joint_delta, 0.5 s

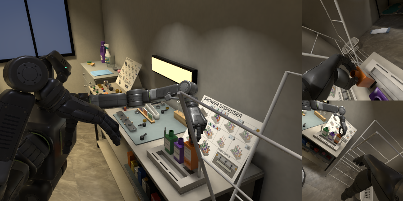R joints 132 73 -57 106 -67 112 -161, 323 -343 431, 0 0 -100, 89 45 0, 96, tips 15 -12 123, 21 106 124, 4 106 125, -13 107 122, -28 104 102. L joints 97 14 -61 50 95 -82 -41, 642 39 208, 0 -2 -100, -25 97 -2, 17, tips 15 -31 124, 23 -64 125, 6 -63 124, -10 -43 56, -22 -42 51. Torso joints 190. Base. Camera 488 -823 736, -2 93 -37, 100 2 -2

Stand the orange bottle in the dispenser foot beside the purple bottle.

R499501500500500500499500t500500500 L481505500514493513500485t502486495i499508497m500504498r500500500l501501500 B500500500
